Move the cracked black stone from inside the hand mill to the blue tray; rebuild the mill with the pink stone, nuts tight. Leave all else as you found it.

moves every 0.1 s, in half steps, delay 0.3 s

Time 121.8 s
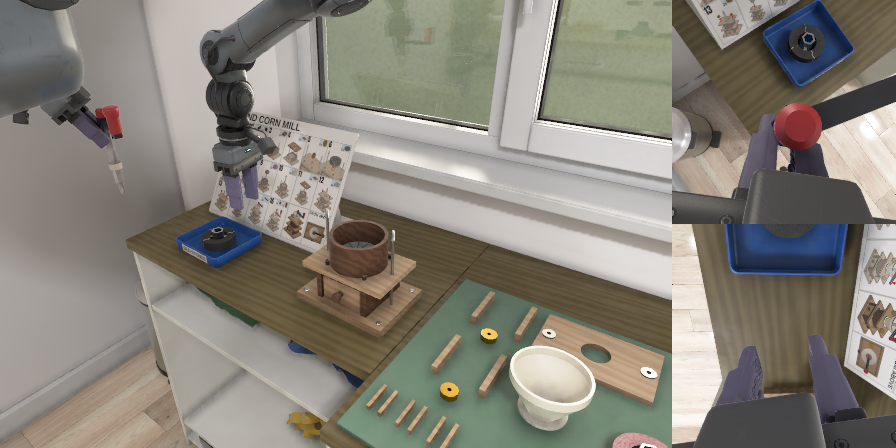C530 R451609469500600501547499588040e503504431 L374584496557582507512500401015e275501453

R559470448
R545478461e539478455
R528486474
R512494491
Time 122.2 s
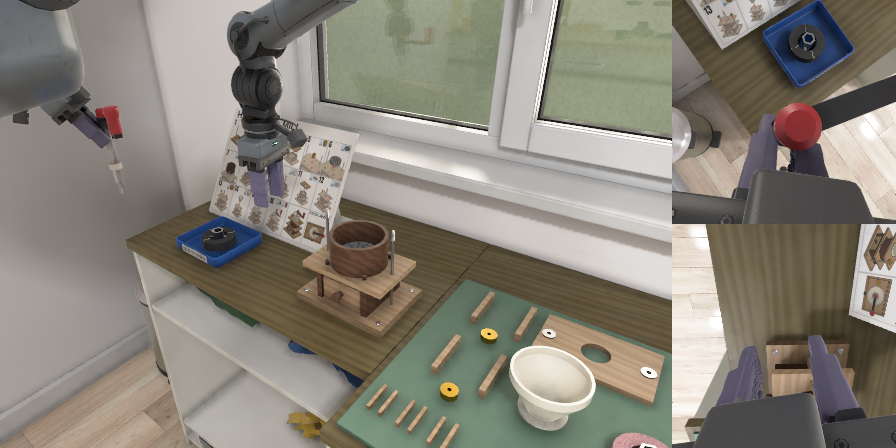C530 R466601455500600501547499588040e519498417 L374584496557582507512500401015e275501453

hold
hold
hold
R500500500 B498496500
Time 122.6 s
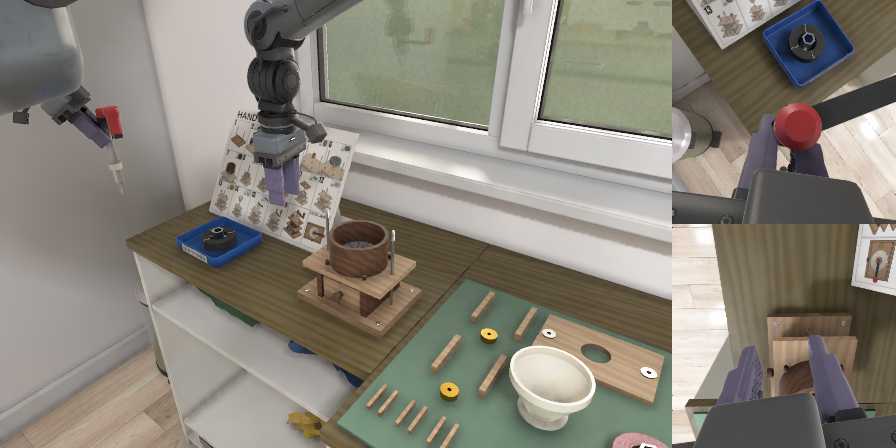C530 R473598449500600501547500588040e525494410 L374584496557582507512500401015e275501453

B494484500
B489470500
B485460500
B484458500
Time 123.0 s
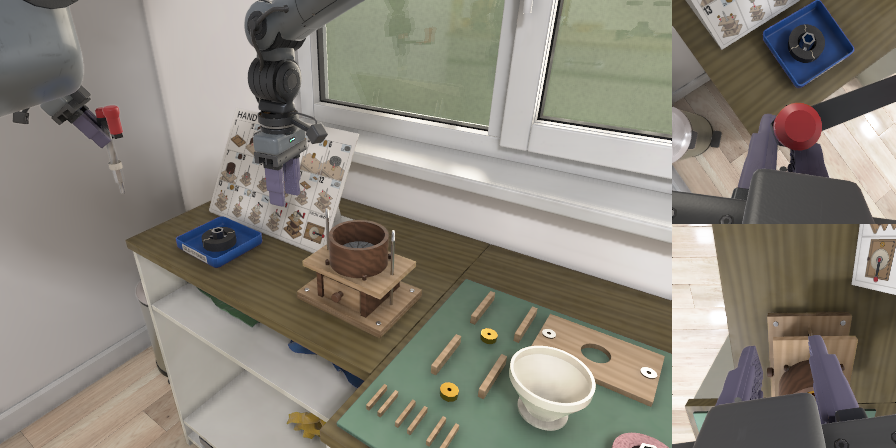C530 R474598449500600500547500588040e526495410 L375583495557582507512500401015e276501453

B486465500
B492479500
hold
hold
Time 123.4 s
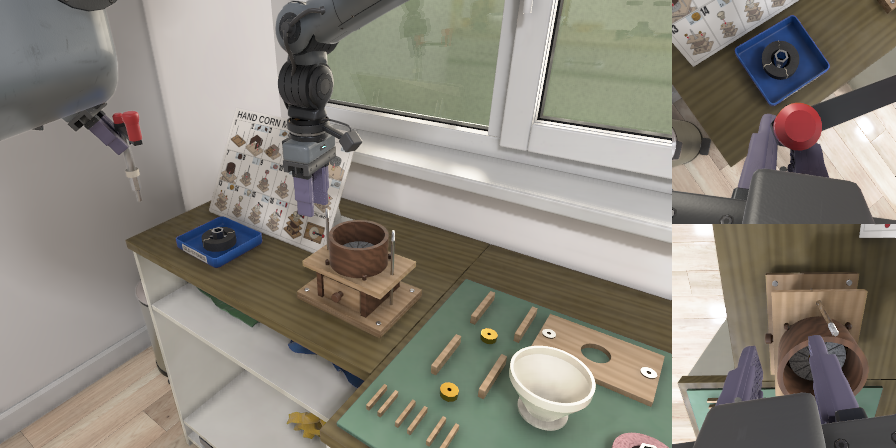C530 R489598437500600500547500588040e539495400 L390584484557582507512500401015e289501442

hold
hold
hold
hold
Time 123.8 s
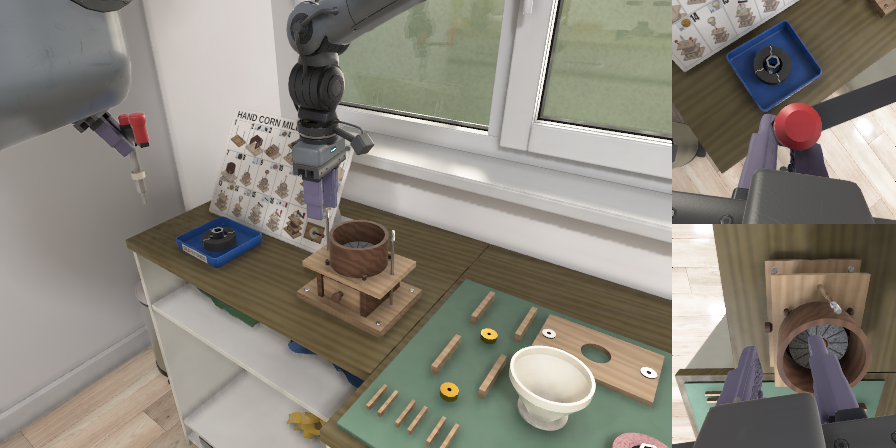C530 R491598435500600500547500588040e543495396 L392583482557582507512500401015e293501439

R513502489500504500500
R531502474500508500500
R551504453500512500500
R565506440500516500500
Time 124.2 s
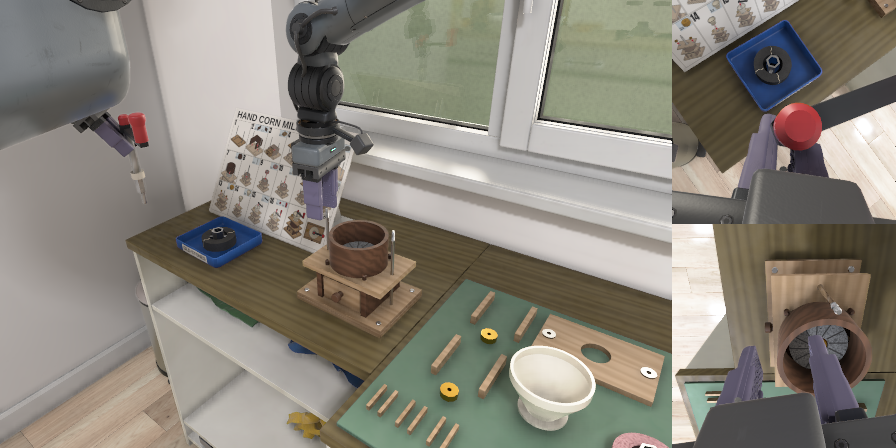C530 R491598435500600500547500588040e543495396 L392583482557582507512500401015e293501439

R575508432500518500500
R578508429500520500500e541494397
R579508428500520500500
R578508429500520500500
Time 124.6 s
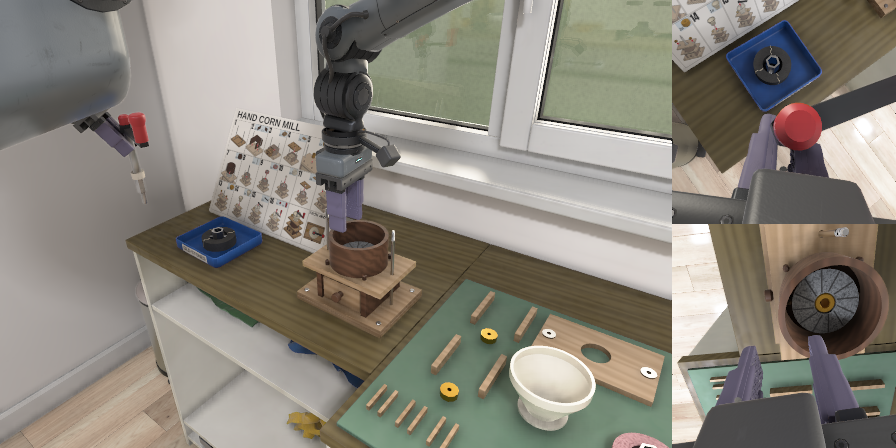C530 R503599424500600500556500583040e551495384 L392584482557582507512500401015e293501439

R579508428498520499500
R580508426500518500500
R581508429500518500500
R579508428500520500500
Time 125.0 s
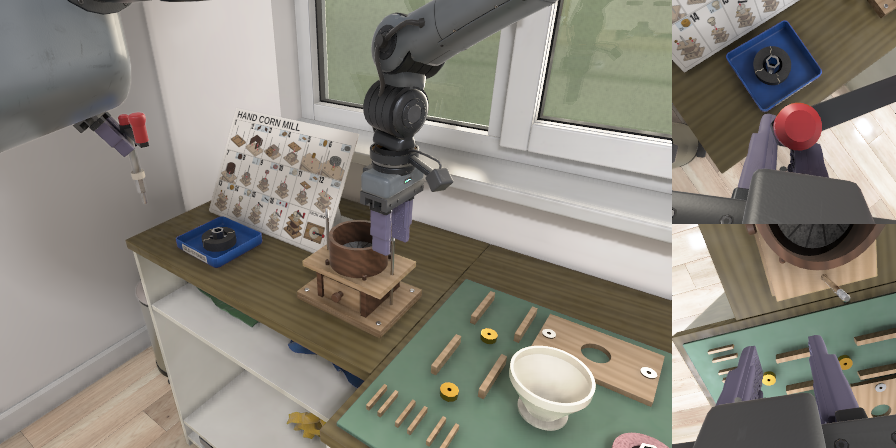C530 R521601408500600500568500573040e558495360 L392583482557582507512500401015e293501439

R580508430500520500500
R581508429500520500500
R580508430498520499500
R579508428499520497500
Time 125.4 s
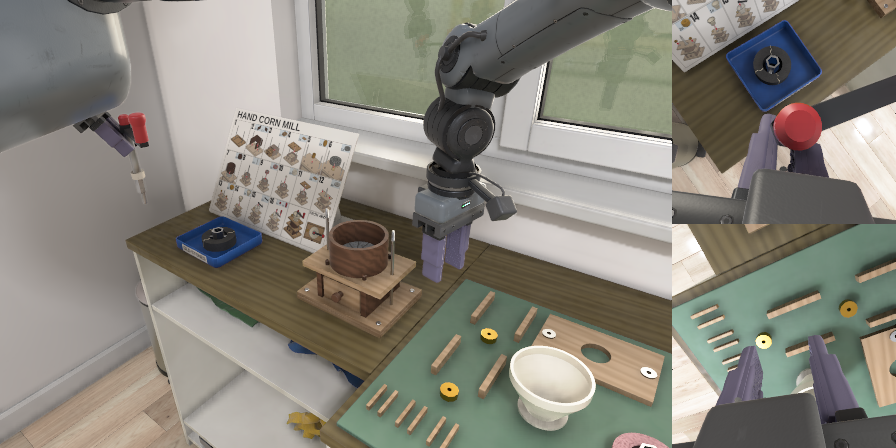C530 R538602392499600500578500562040e558496334 L392583482557582507512500401015e293501439

R578508429501520498500e471506433
R579508428500520500500
R580508430500518500500
R581508429500518500500
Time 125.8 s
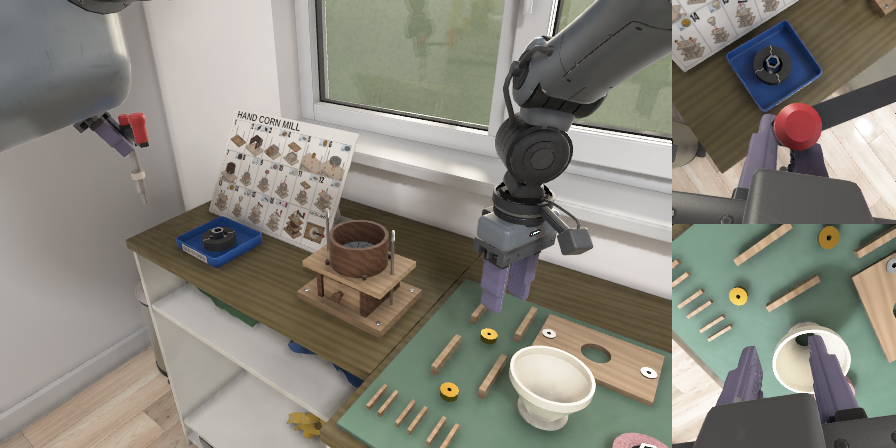C530 R556604376500600500587500550040e553496315 L392583482557582507512500401015e293501439

R581508429500520500500
R579512428498522499500e489504482
R575526432498522499500
R568542440501522498500
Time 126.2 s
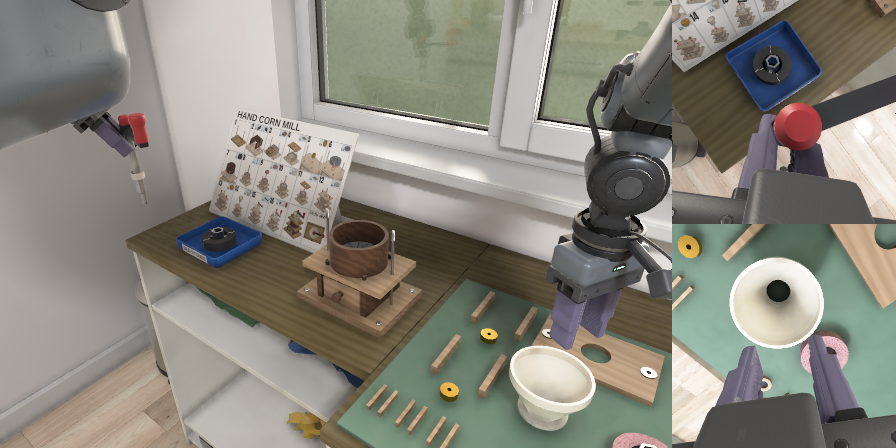C530 R574606360499600500593500537040e548496305 L392584482557582507512500401015e293501439

R552562456501514498500e523494540
R533574470e534492562
R514564487e529498560
R505544496e518502542
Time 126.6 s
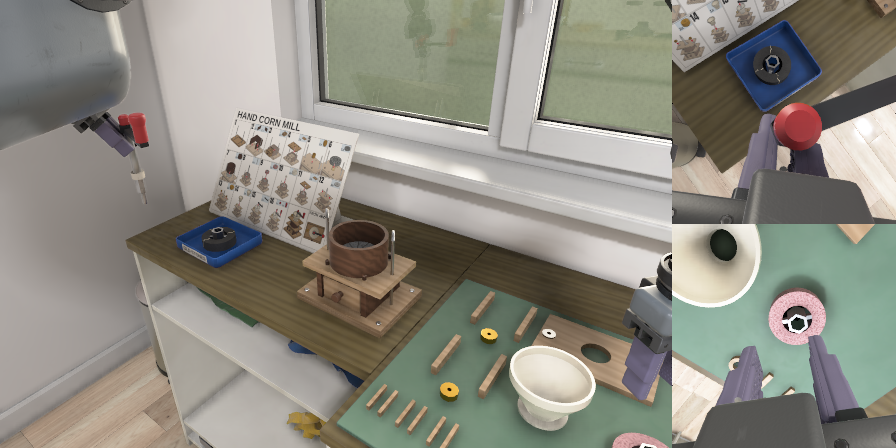C530 R590613345500600500598500521040e548497304 L392584482557582507512500401015e293501439

R500522500
hold
hold
hold
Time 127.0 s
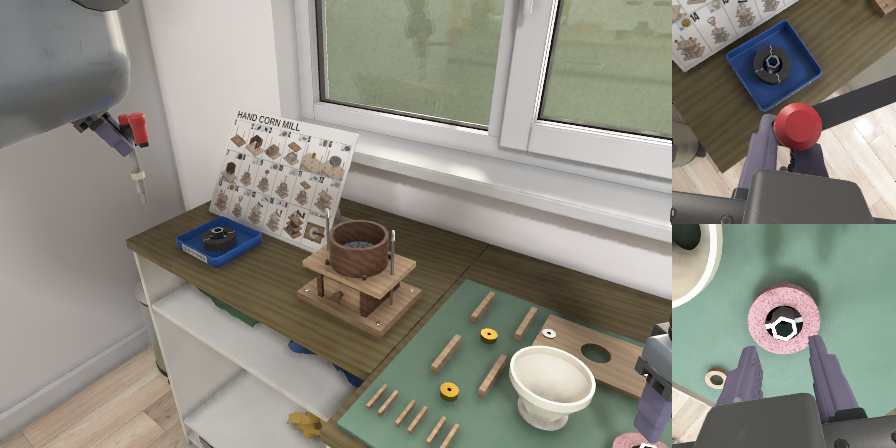C530 R593625343500600500598500521040e554496316 L392584482557582507512500401015e293501439

hold
hold
R499500502
hold
hold
R499500502
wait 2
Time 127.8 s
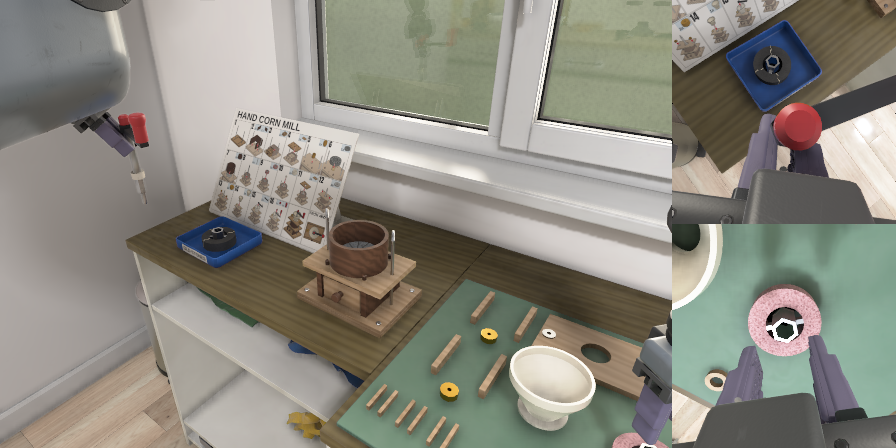C530 R593626343500600500598500521040e554496317 L392584482557582507512500401015e293501439

R502514501500498500500
R502530501500496500500
R500536504500496500500
R499534502
R500532500500498500500
R500532500e503520527
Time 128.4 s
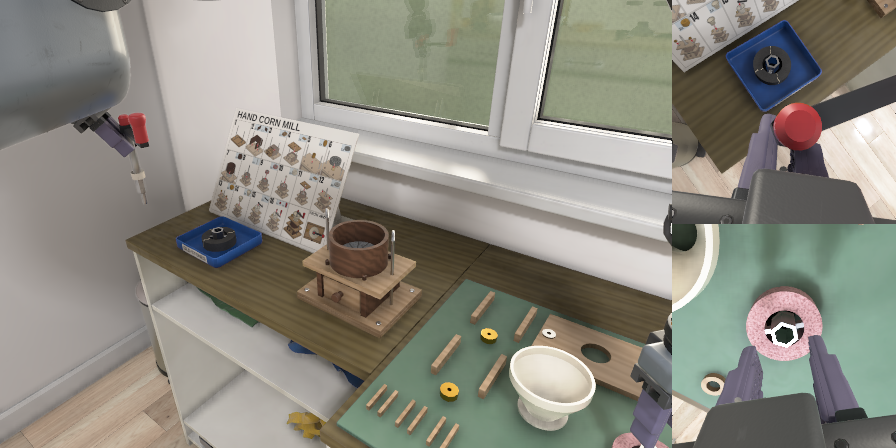C530 R593629343500600500598500522040e555497320 L392584482557582507512500401015e293501439

R500528500e501524519
R498524499
R498514499
hold
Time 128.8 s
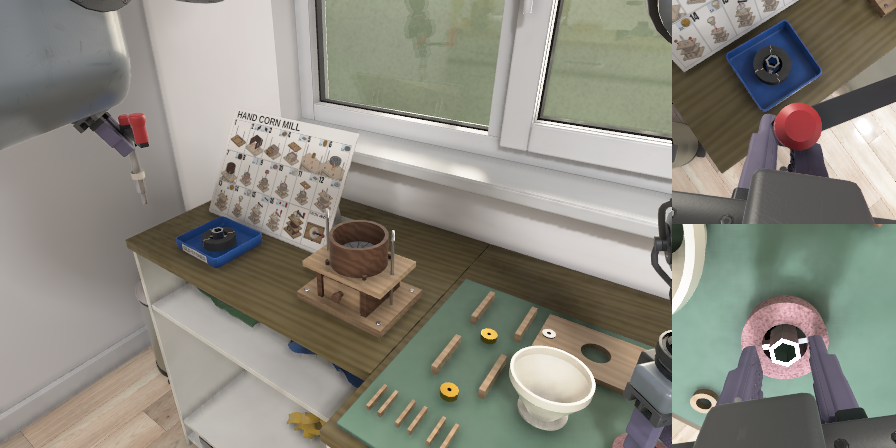C530 R593636343500600500597500524040e557501327 L392584482557582507512500401015e293501439

hold
hold
hold
hold
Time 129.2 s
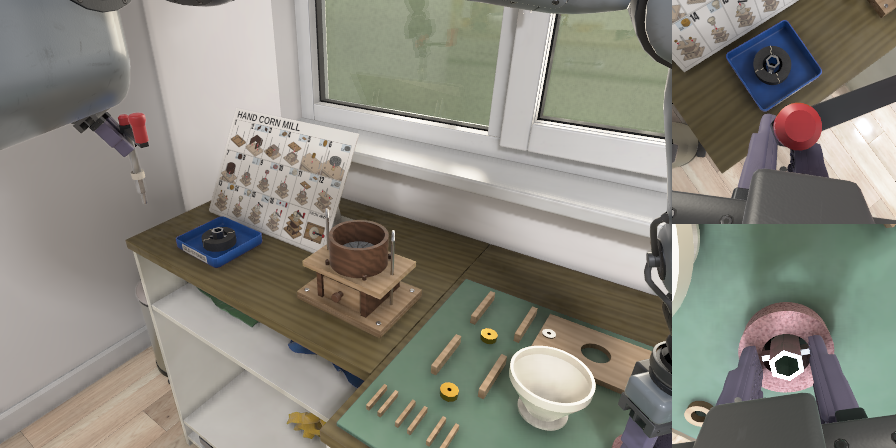C530 R593639343500600500597500524040e557503329 L392584482557582507512500401015e293501439

R500500500500500500460
hold
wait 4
R500494500
R500482500
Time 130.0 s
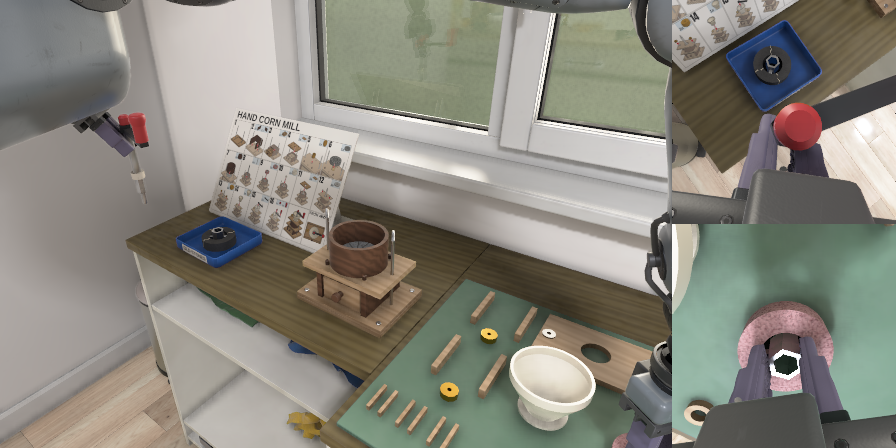C530 R593639343500600500597500524024e557503329 L392584482557582507512500401015e293501439

R502464501
R503446502
R502426501
R501406503
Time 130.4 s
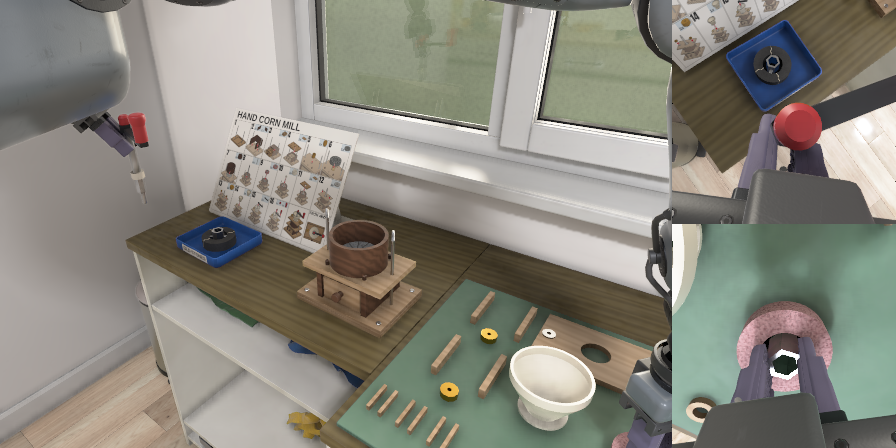C530 R592638343500600500597500524024e557502328 L392583482557582507512500401015e293501439

R496400507
R486402517
R466422536
R446450559499498502500
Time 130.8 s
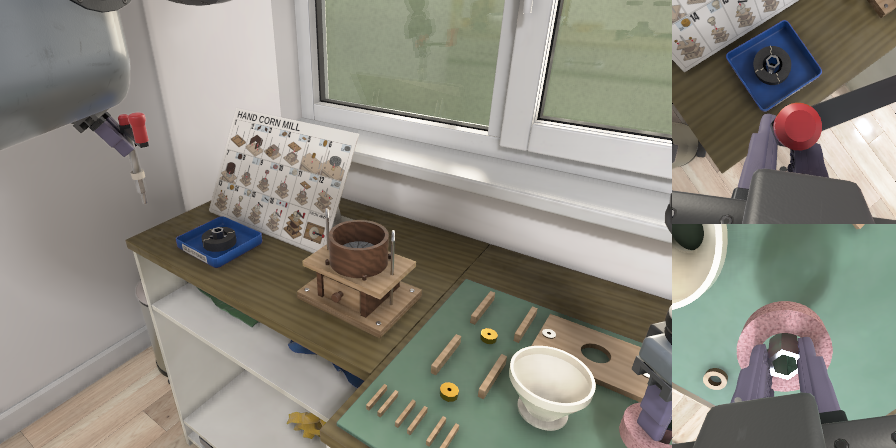C530 R593622343500600500597500524024e554493316 L392583482557582507512500401015e293501439

R433472575499496502500
R431480578500496500500
R431482578502496501500
R431484578502496501500
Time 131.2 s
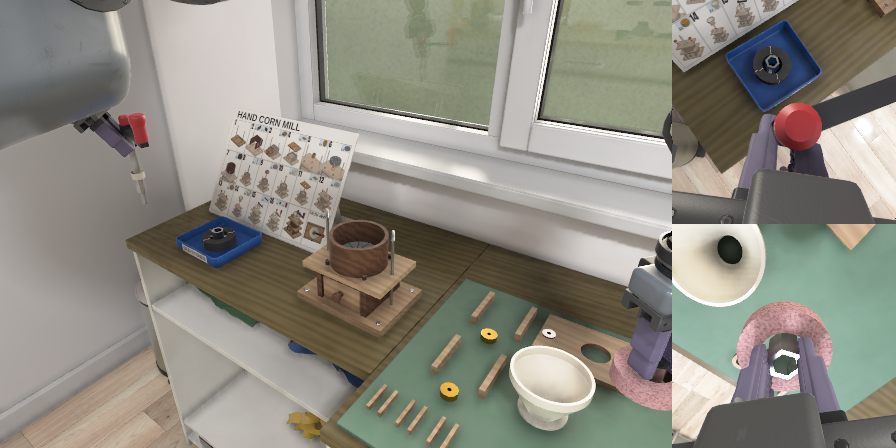C530 R586605351500600500597500524024e550487307 L392584482557582507512500401015e293501439

R431482578
R429482577500496500500
R429482577
R429482577499496502500
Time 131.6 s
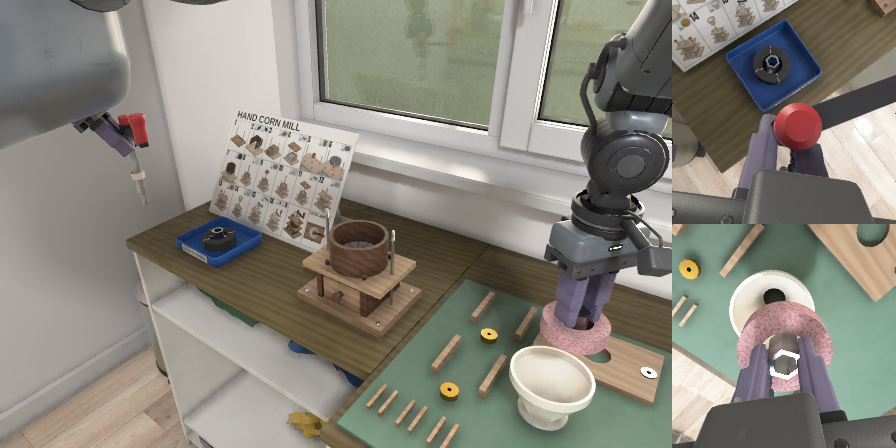C530 R571601368500600500596500527024e552489311 L392584482557582507512500401015e293501439

R430482576
R432482577500496500500
R431482578
R429482577500496500500
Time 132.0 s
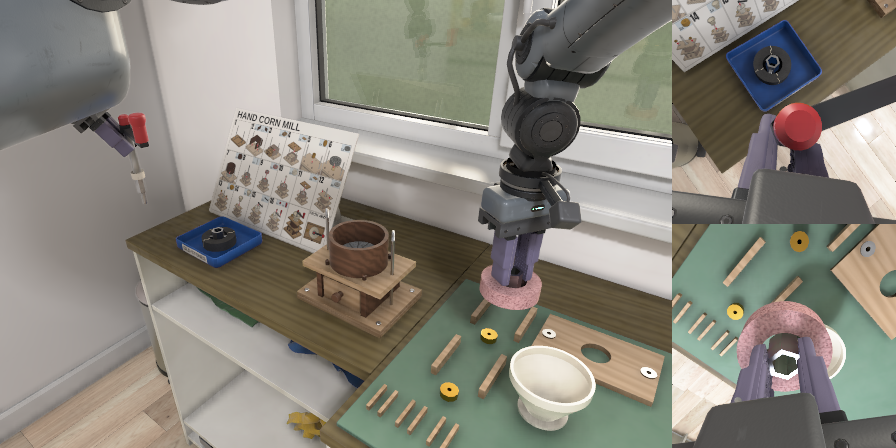C530 R555597385500600500595500530024e555492321 L392584482557582507512500401015e293501439

R430484576e508518587
R430488576500496500500e503516593
R431492578e496516601
R428498579501496503500e490508604
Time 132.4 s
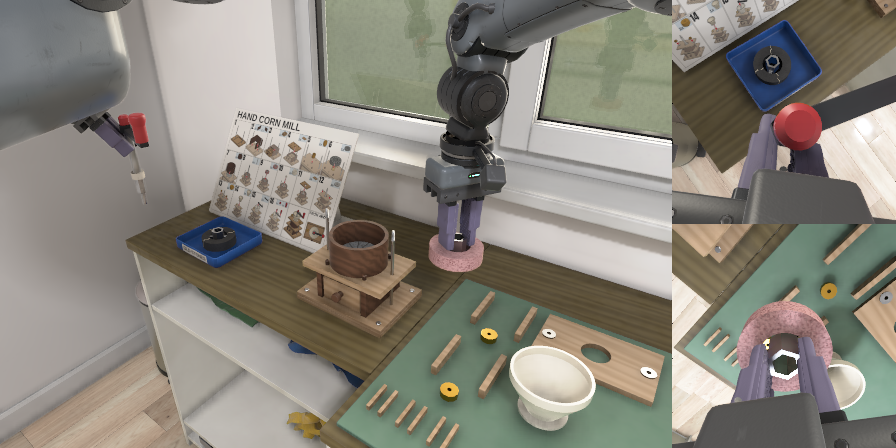C530 R540593402500600500595500532024e559498337 L392584482557582507512500401015e293501439

R428500579e482494609
R429500577500496500500e476484608
R436502570e469476604
R445506561500496500500e468486585
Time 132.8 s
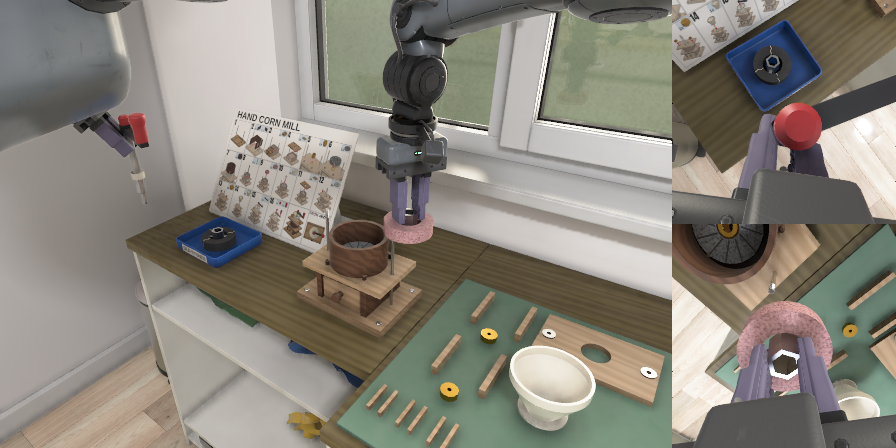C530 R524592419500600500594500535024e558501359 L392584482557582507512500401015e293501439

R462518543e475504557
R476534526e484512532
R490540510
R497536505
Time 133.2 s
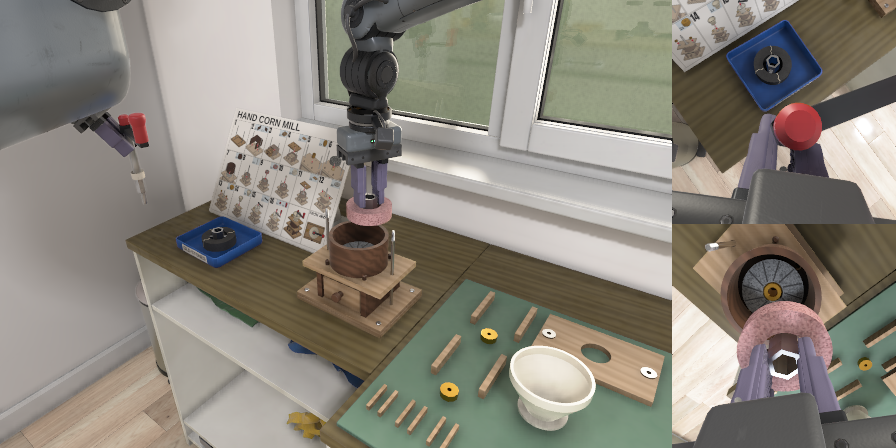C530 R510593434500600500593500537024e552498381 L392584482557582507512500401015e293501439

R499526502
R500510500
hold
hold
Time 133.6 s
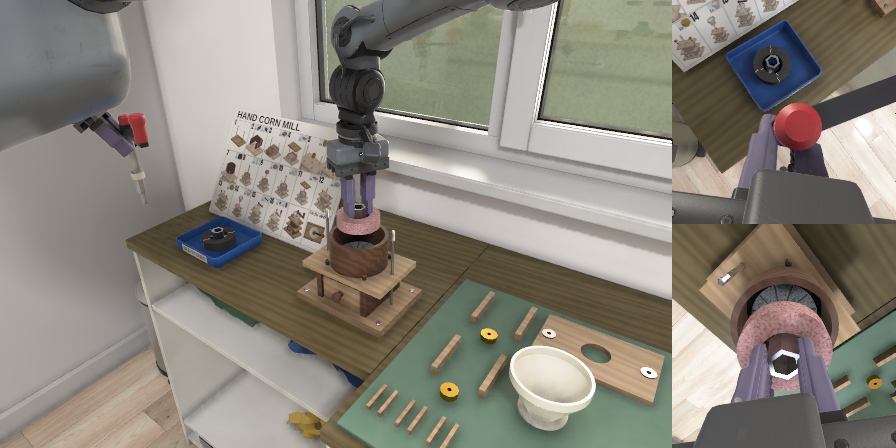C530 R507601438500600500593500537024e549501387 L392583482557582507512500401015e293501439

hold
R499512502
R501528503
R499538502
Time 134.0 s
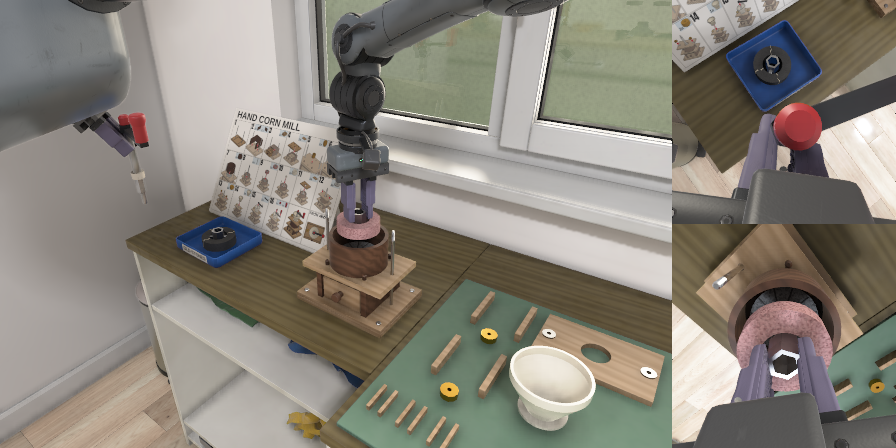C530 R507602438500600500593500537024e549502387 L392584482557582507512500401015e293501439

R500538500
R500534500
R502526501
R502520501
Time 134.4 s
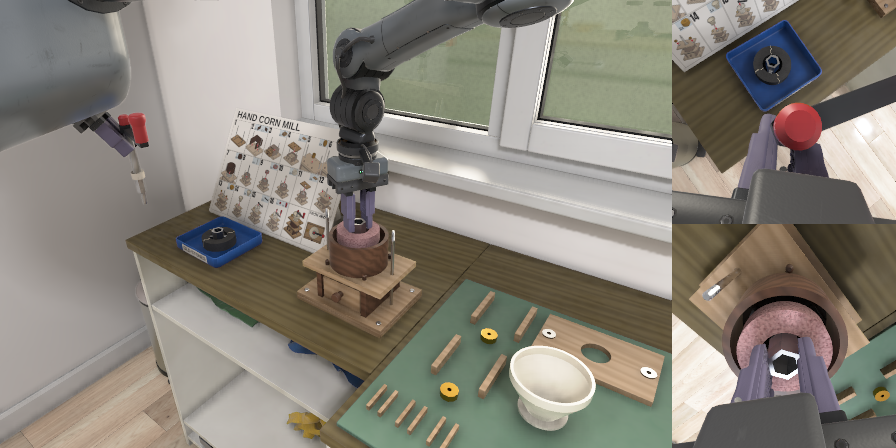C530 R507609438500600500593500537024e548505388 L392584482557582507512500401015e293501439

R499512502
R499506502
hold
hold
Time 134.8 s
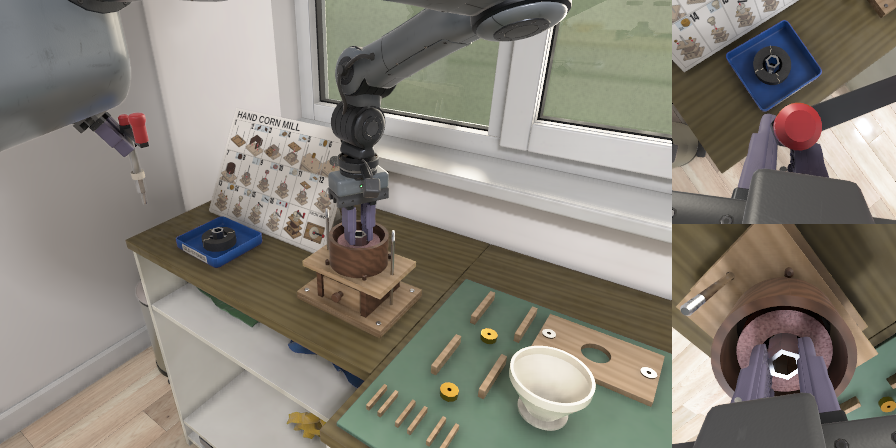C530 R507614438500600500593500537024e547508388 L392584482557582507512500401015e293501439

hold
R500500500500500500516
hold
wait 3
R500500500
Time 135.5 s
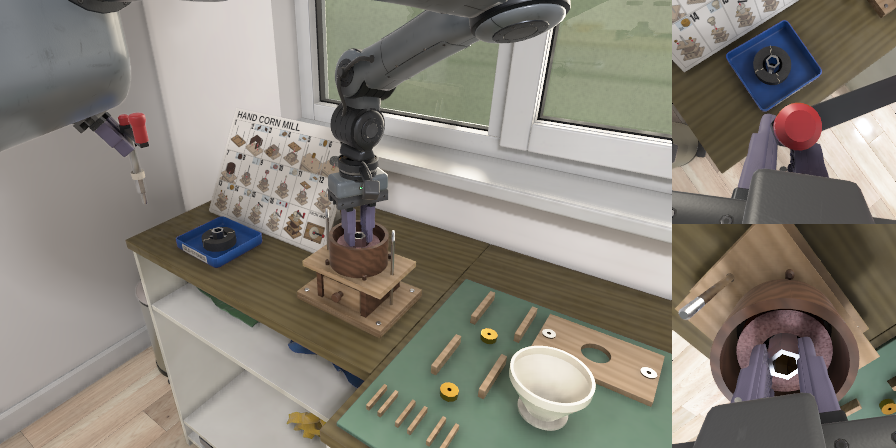C530 R507615438500600500593500538024e546509388 L392584482557582507512500401015e293501439

R500492500
R500476500
R500456500
R500440500e512464491
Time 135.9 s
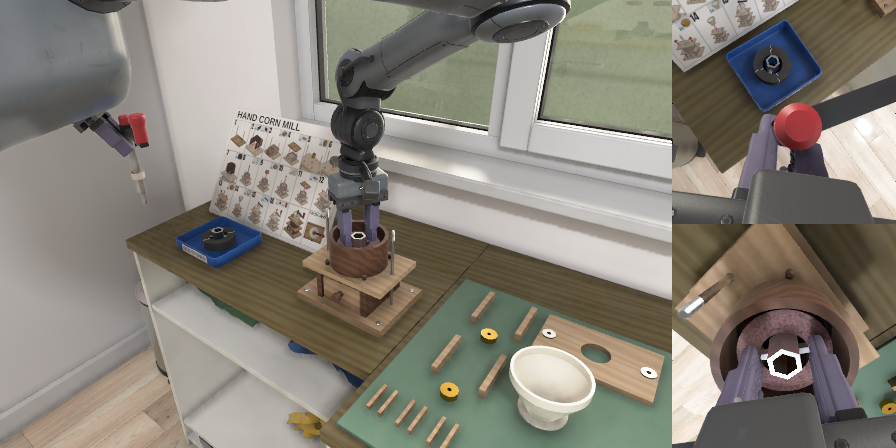C530 R507615438500600500593500538040e546509388 L392584482557582507512500401015e293501439

R519438490500498500520
R550450473500494500500
R572468458500490500500
R586486449500488500500
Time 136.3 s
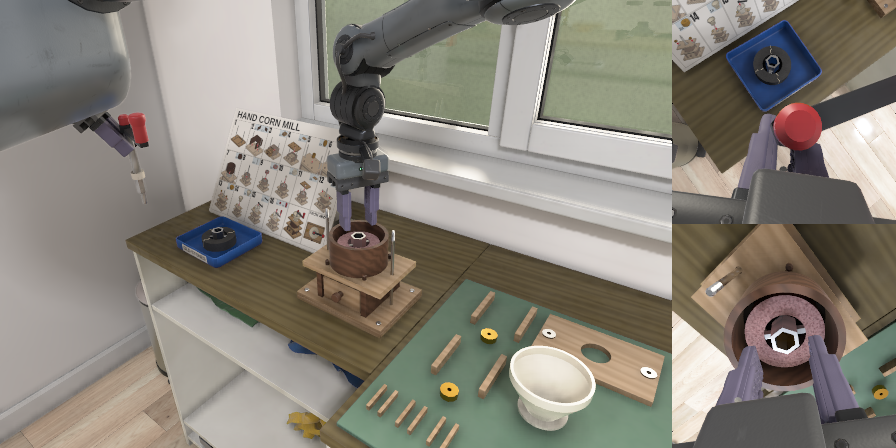C530 R507604438500600500593500538040e548504387 L392583482557582507512500401015e293501439

R589500447500488500500
R590506445500488500500
R589512447498486499500e515492428
R588520449500486500500e510492432
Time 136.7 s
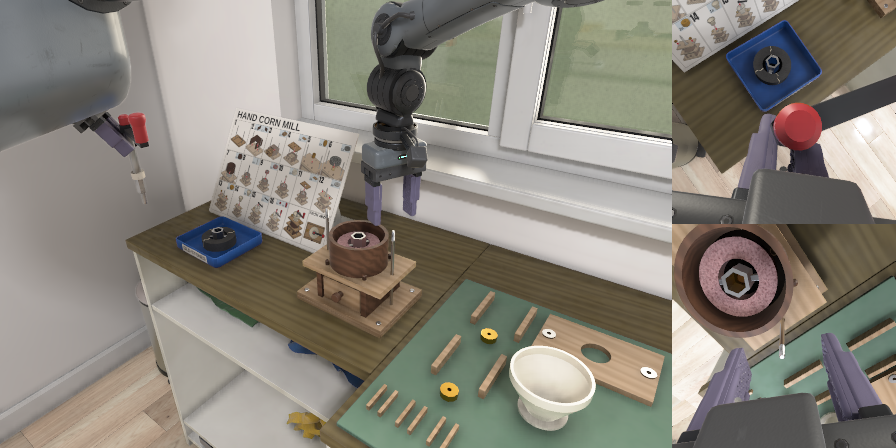C530 R523598428500600500589500545060e555499372 L392584482557582507512500401015e293501439

R587526450500486500500e506498439
R588534449500486500500e503504449
R585538451501488498500e502504460
R583540450501488498500
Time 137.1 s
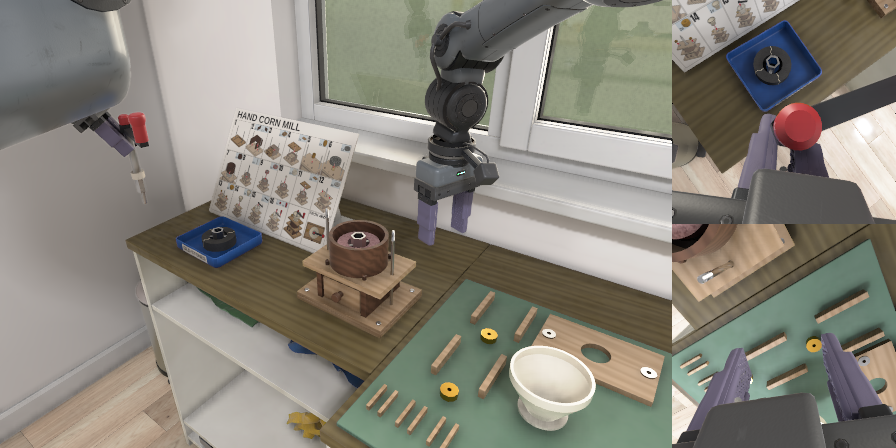C530 R543602416499600500584500554060e559497355 L392583482557582507512500401015e293501439

R584540453500486500500
R585540451500486500500
R585540451501488498500
R584540448501488498500
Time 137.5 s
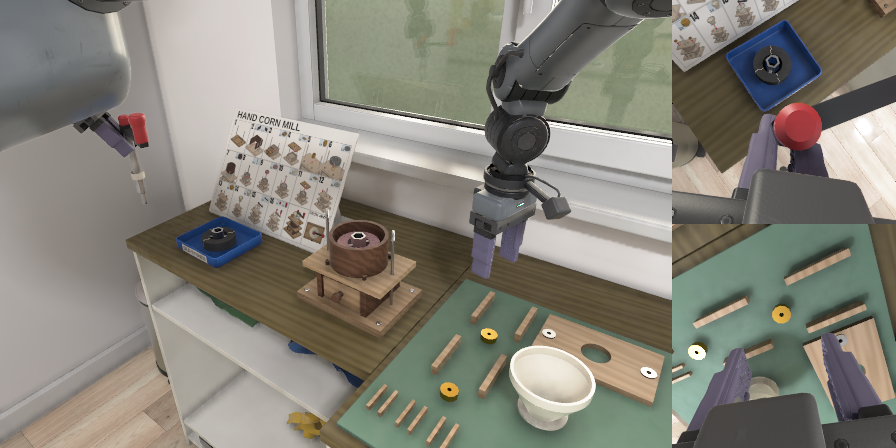C530 R562610405500600500579500562060e559498346 L392584482557582507512500401015e293501439

R585538451500486500500
R584538453500486500500
R581538454501488498500
R576536455501488498500
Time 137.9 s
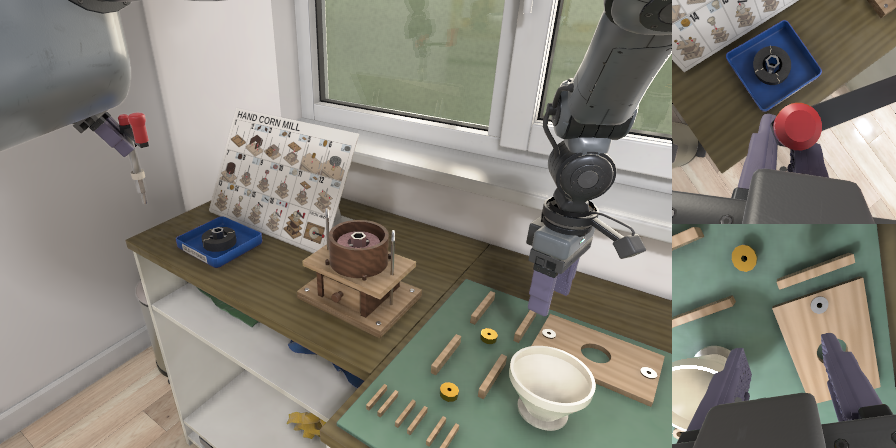C530 R581619394500600500572500569060e559500342 L392584482557582507512500401015e293501439

R563530464500490500500e497520530
R545520477500494500500
R525510489501496498500
hold
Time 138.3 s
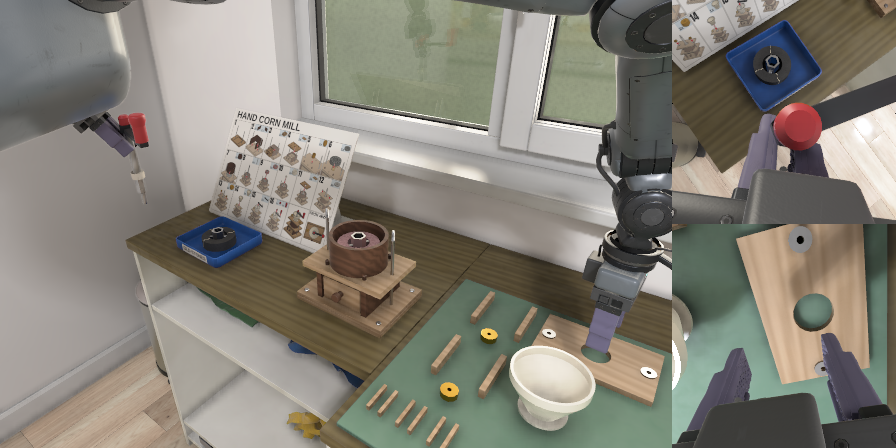C530 R598627384500600500565500576060e558504346 L392584482557582507512500401015e293501439

R501502498
hold
hold
hold
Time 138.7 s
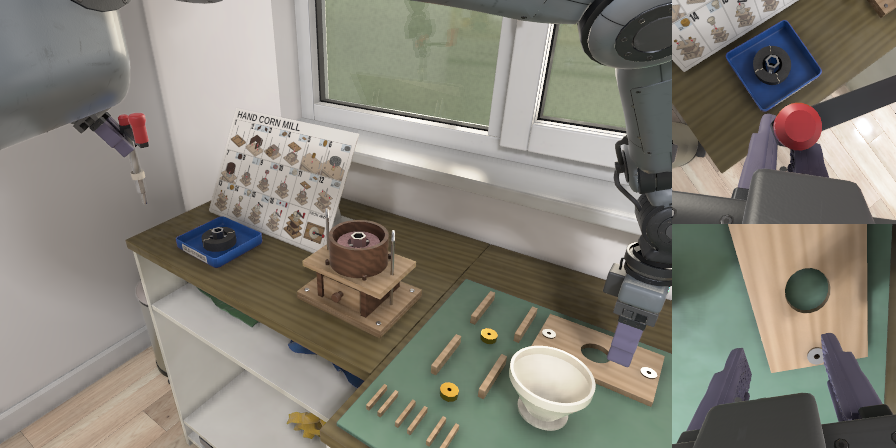C530 R602630381500600500563500578060e558507349 L392584482557582507512500401015e293501439

R490508506
R479518509
R468528512500498500500
R465534513
R473534512500498500500
R482532508
